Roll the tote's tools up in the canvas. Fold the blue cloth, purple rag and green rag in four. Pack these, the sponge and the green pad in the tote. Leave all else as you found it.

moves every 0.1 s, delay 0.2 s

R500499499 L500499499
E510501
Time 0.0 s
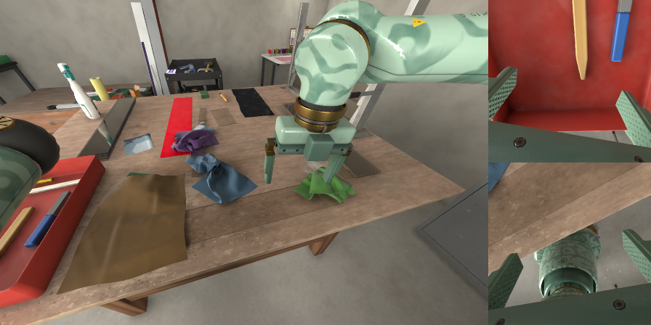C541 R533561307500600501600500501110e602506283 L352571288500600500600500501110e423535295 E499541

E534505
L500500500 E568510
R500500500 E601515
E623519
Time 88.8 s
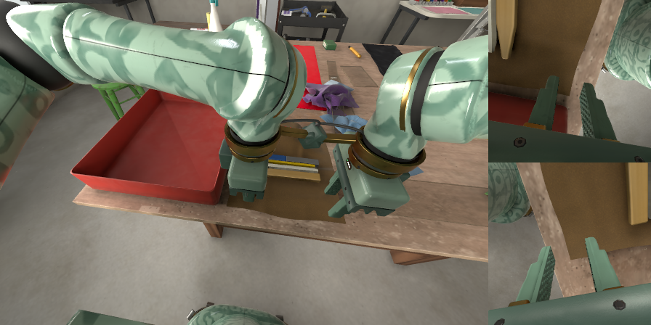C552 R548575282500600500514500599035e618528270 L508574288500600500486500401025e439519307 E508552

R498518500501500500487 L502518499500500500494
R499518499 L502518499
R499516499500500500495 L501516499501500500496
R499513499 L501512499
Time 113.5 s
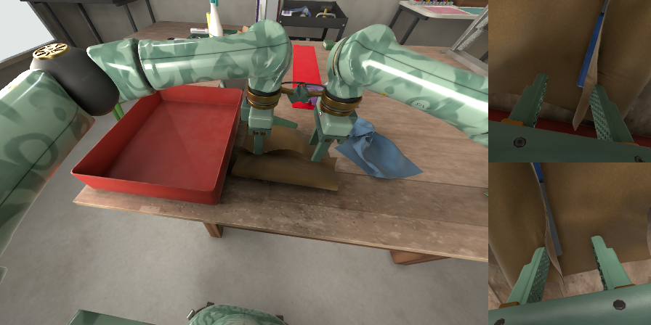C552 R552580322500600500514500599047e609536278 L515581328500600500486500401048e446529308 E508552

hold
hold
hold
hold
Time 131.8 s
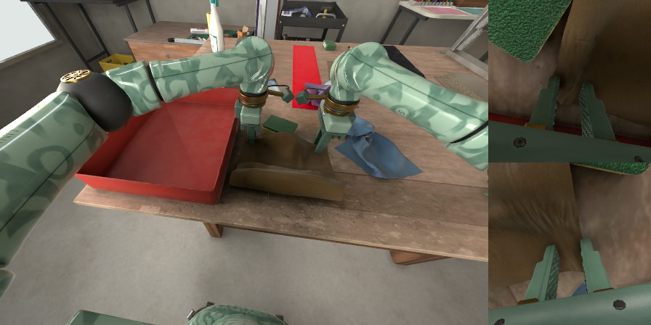C552 R561588334500600501514499599024e607544279 L511589341500600500486500401023e446537309 E508552

R500503496 L499503496
R500503495500500500495 L499503496500500500496
R500503495 L499503495
R500503496 L499503496
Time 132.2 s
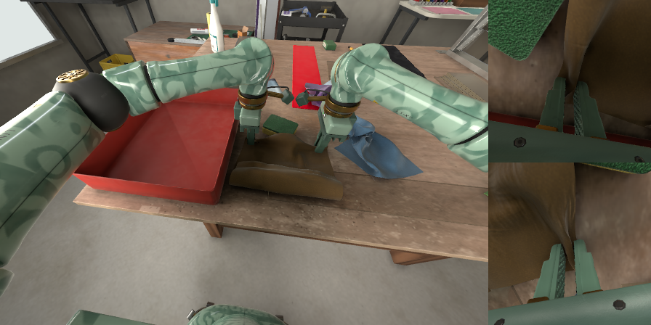C552 R561588332500600501514499599012e608544278 L510589340501600501486501401012e445537309 E508552

R499503496 L499503497
L499503498
hold
hold
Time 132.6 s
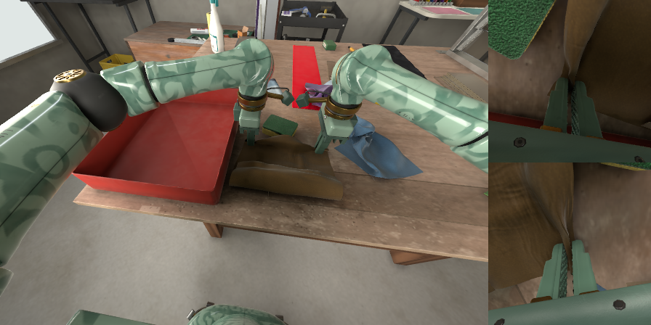C552 R561588331500600501514499599008e609544278 L510589338501600501486501401007e444537309 E508552

hold
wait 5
R500500498 L499499498500500501500
R501496497 L499496497
R501491496 L498491496501500500495
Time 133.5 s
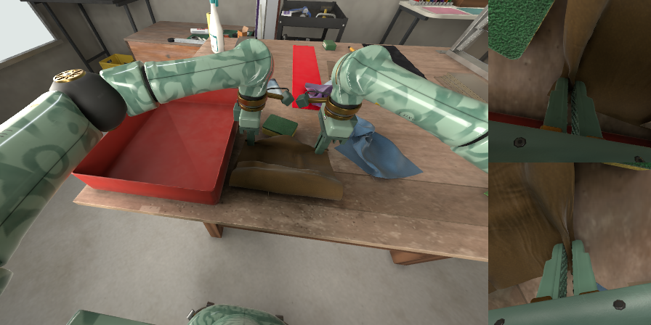C552 R560588331500600501514499599008e609544278 L510589338501600501486501401007e444537309 E508552

R501486495501500500500 L498486495
R500484494 L497484494502500500500
R500485494501500499500 L498484493
R500486494502500499500 L498485492502500500500
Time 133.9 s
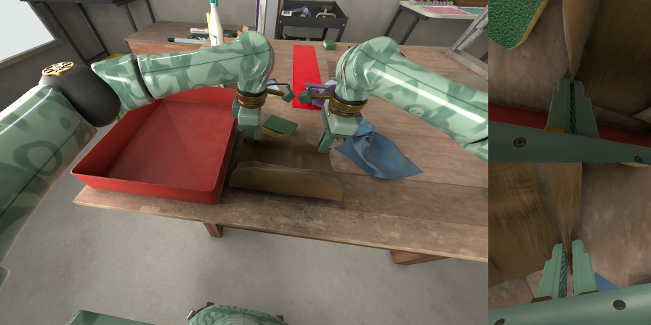C552 R561584329500600502514498599008e610542277 L510585337500600502486502401003e443534309 E508552

R500486493 L498486492
R500486492502500500500 L498486492502500500500
R499486491502500500500 L499486491502500500500
R498486490502500500500 L499486490502500500500
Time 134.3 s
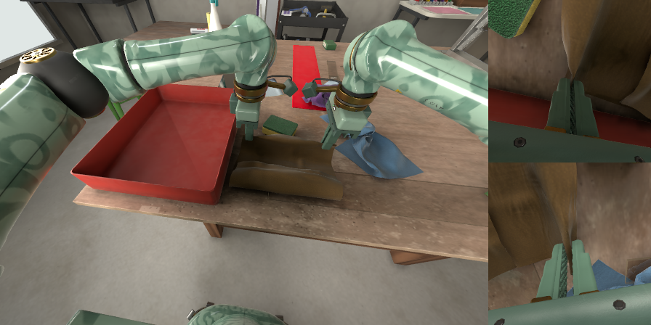C552 R561578326501600504514496599008e612538276 L509579334500600505486505401003e440530308 E508552

R498487490502500500500 L498487490502500500500
R498488489502500500500 L498487490502500500500
R499488489502500499500 L498488489502500500500
R499488488502500499500 L499489488502500500500
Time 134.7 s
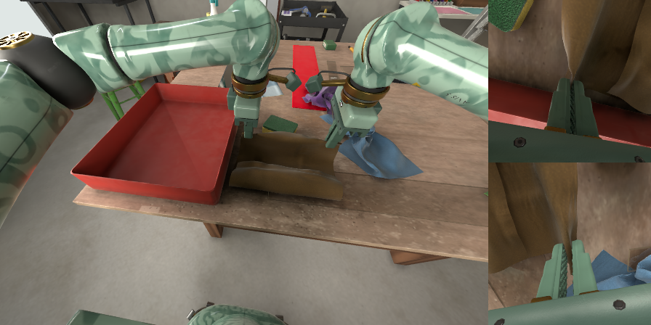C552 R560573322501600508514492599008e614534274 L508574330501600508486508401003e439525308 E508552

R498489487502500500500 L498490487502500500500
R498491487502500500500 L498491486502500499500
R498492486 L498491486502500499500
R498492485501500500500 L498492486502500500500
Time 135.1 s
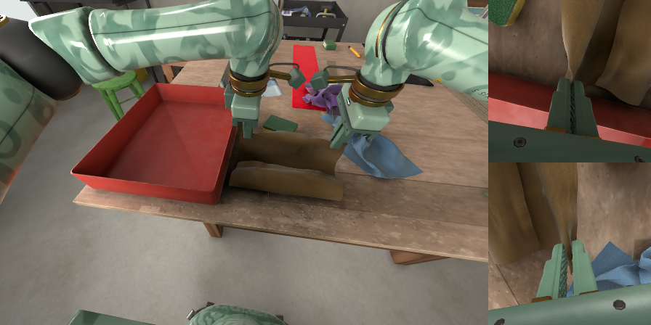C552 R559569318502599511514489598008e617530272 L508569325501599511486511402003e437521307 E508552

R498492485502500500500 L498493485
R498493485 L498494484501500500500
R498493485501500499500 L497493485502500500500
R498493486502500499500 L497493486502500500500
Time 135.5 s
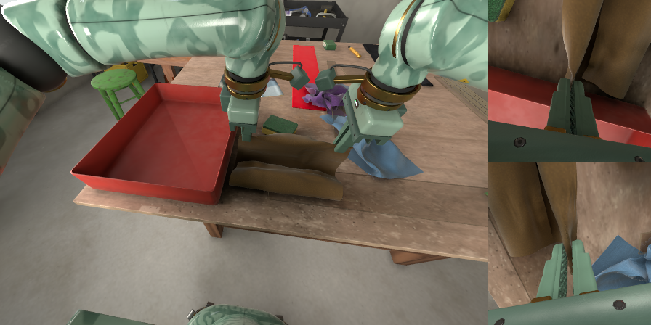C552 R559565311502599514514486598008e619527269 L507566318501599514486514402003e434517306 E508552

R498494486 L498493486502500500500
R499494488501500500500 L499494488
R499496491 L499496491501500500500
R499498495 L499498495
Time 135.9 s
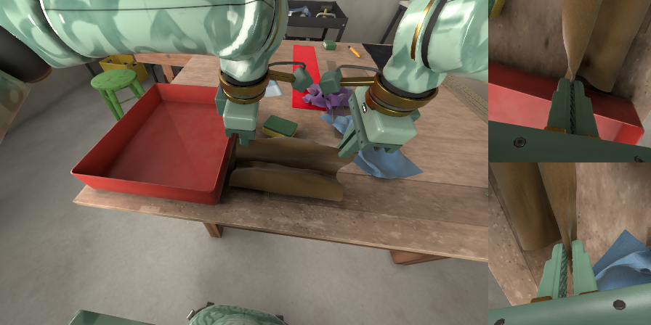C552 R558563306503599516514484598008e620524268 L506564313502599517486517402003e433514305 E508552

R499499498500500500500
hold
hold
hold
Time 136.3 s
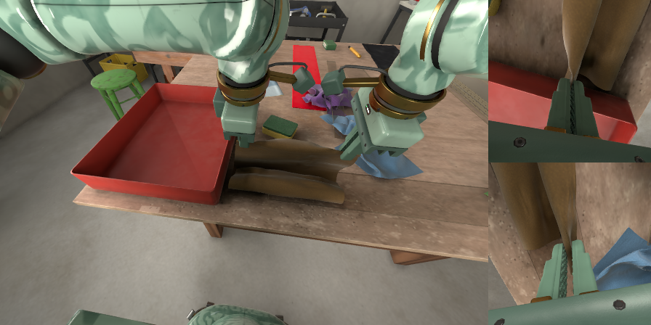C552 R558562304503599516514483598008e621523267 L506563312502599517486517402003e433513305 E508552

hold
hold
hold
hold
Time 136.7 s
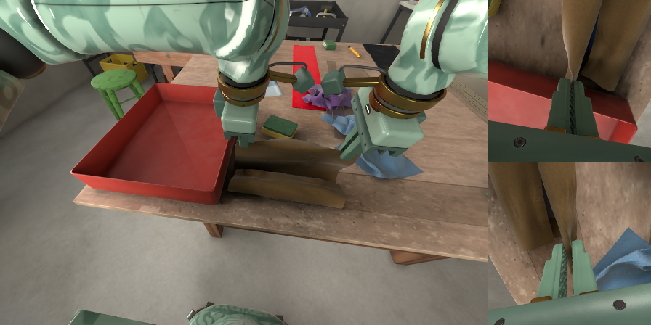C552 R558562305503599516514483598008e621523267 L506563312502599517486517402003e433513305 E508552

hold
hold
hold
hold
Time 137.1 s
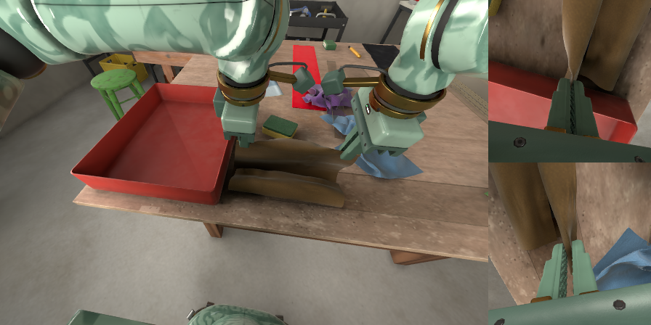C552 R558562305503599516514483598008e621523267 L506563312502599517486517402003e433513305 E508552

hold
hold
hold
hold
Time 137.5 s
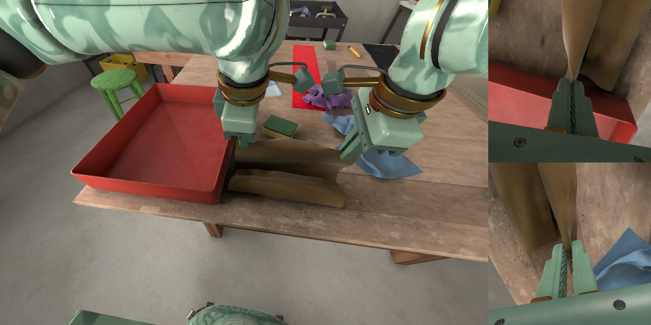C552 R558562305503599516514483598008e621523267 L506563312502599517486517402003e433513305 E508552

R500500499
Re500503500 L500500499e499502500
Re499502499 Le499502499
R500500500e499500497 L500500500e499499498
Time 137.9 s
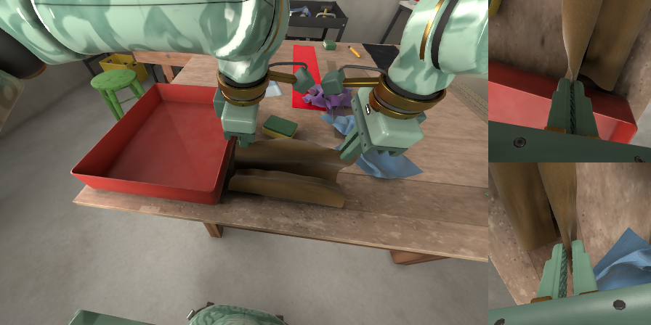C552 R558562304503599516514484598008e621523267 L506563312502599517486517402003e433513305 E508552

Re499498496 Le499497497
Re499497495 Le499497496
Re499495494 L500501499e499496495
Re498495493 Le499496494
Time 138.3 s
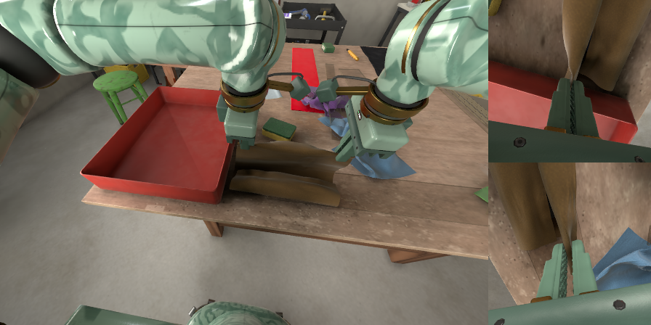C552 R558568308503599516514484598008e621529269 L506569315501599517486517402003e434518307 E508552

Re498495492 L500500499e499495494
R500500499e498494492 Le499495493
Re498494492 Le499495493
Re498494492 Le499494493
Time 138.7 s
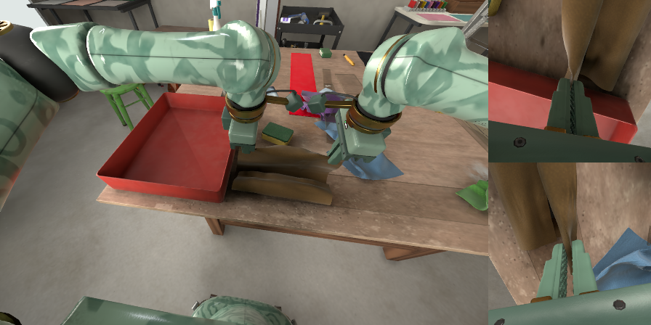C552 R559576312503599516514484598008e621535271 L507577320501599517486517402003e434524309 E508552

R499499499e497494492 L500499499e499494493
Re497493492 Le499494492
Re497493492 Le499494493
Re498494493 L500499500e499494494
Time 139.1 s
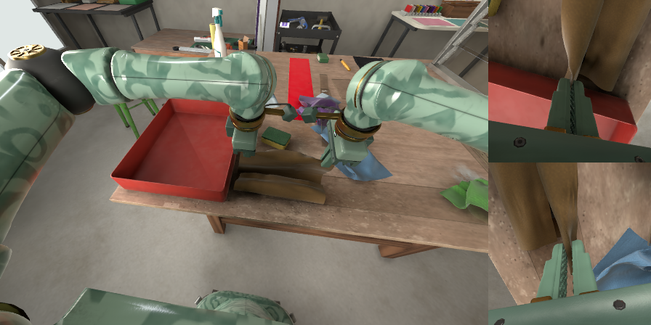C552 R559585317503599516514484598008e620542273 L508586324501599517486517402003e435531311 E508552

R500499499e498495494 L500499500500500499500e499495495
Re499496495 L500498500e499496496
Le500497497
hold
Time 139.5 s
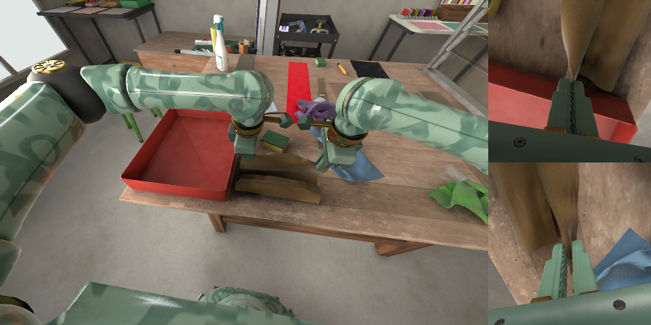C552 R560593320503599516514484598008e619546273 L508593328502599517486517402003e436536312 E508552

hold
hold
hold
R499498496501500500500 L499498496501500500500
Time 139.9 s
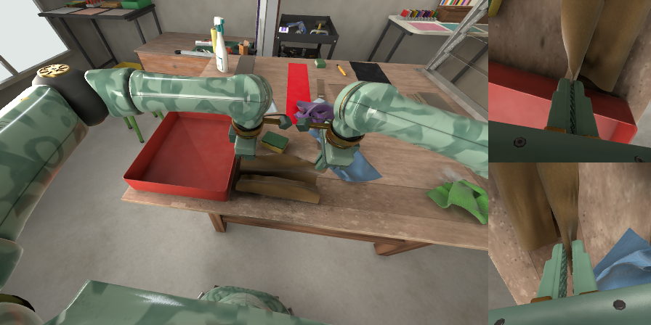C552 R560594321503599516514484598008e619547273 L508595328502599517486517402003e436536312 E508552

R499498493 L499498493
R499498490502500500500 L498498490502500500500
R498498488502500500500 L498498488
R498498486503500500500 L497498486502500499500
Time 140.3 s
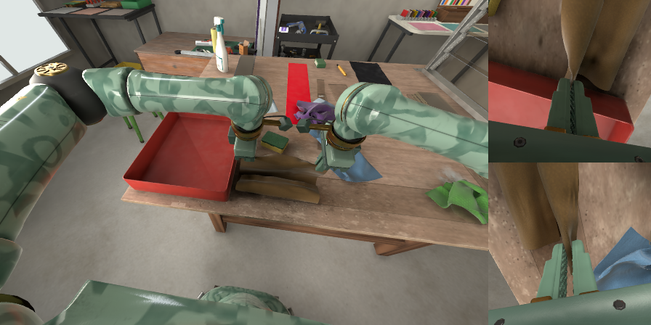C552 R560594319503598518514482597008e620546272 L508594326502598518486518403003e435536312 E508552

R498498486 L497499486502500499500
R498500485502500500500 L498500485502500500500
R498501486502500500500 L498501486502500500500
R498503486503500500500 L498502486502500500500
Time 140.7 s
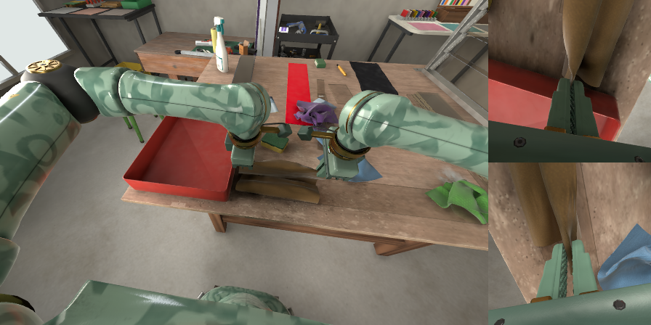C552 R559593314503598521514479597008e622546271 L507594321503598521486521403003e433535312 E508552

R498503487503500500500 L498504487503500499500
R498505487503500500500 L498505487503500499500
R498506488503500500500 L498506488503500500500
R498508489503500499500 L499507489503500500500
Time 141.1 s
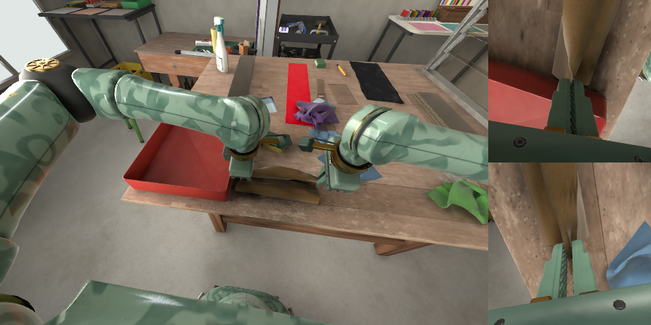C552 R558595308503597526514474596008e624547268 L506596315504597525486525404003e433534312 E508552

R499508489502500499500 L499508489503500500500
R499509489502500499500 L499509490503500499500
R499510490503500500500 L499510490
R498511492503500500500 L499511491502500500500
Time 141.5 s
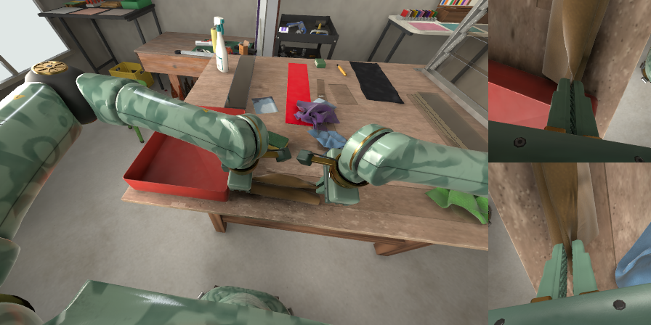C552 R558599304504596529514471595008e624550267 L506599311504596529487529405003e434536312 E508552

R498511493502500500500 L499511493503500500500
R499511493502500500500 L499512494503500499500
R499512494502500500500 L499512494502500499500
R499512495502500499500 L499512495502500500500
